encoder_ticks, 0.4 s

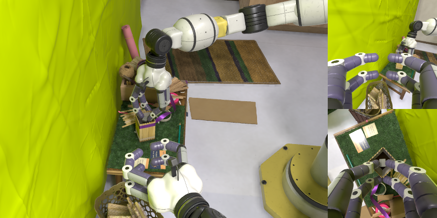R joints 73 -5 -67 51 65 -82 56, 850 144 119, 3 24 -97, 99 -10 0, 15, tips 29 -19 234, 29 22 235, -29 13 233, -29 -11 232. L joints 2 39 31 111 -82 66 -136, 703 572 388, 74 -63 -22, -65 -76 -1, 24, tips 29 27 210, 29 -23 210, -29 -23 210, -29 23 210. Torso joints 287. Camera 454 1201 1244, 21 -68 -70, -94 -33 3
2876,1991,1287,2625,2784,1115,2681,15,29,-19,234,29,22,235,-29,13,233,-29,-11,232,2071,2496,2400,3316,1112,2799,502,24,29,27,210,29,-23,210,-29,-23,210,-29,23,210,287

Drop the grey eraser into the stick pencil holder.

2876,1991,1287,2625,2784,1115,2681,18,29,-21,234,29,24,235,-29,15,233,-29,-13,233,2070,2513,2368,3334,1083,2799,519,22,29,25,211,29,-24,211,-29,-24,211,-29,24,211,287
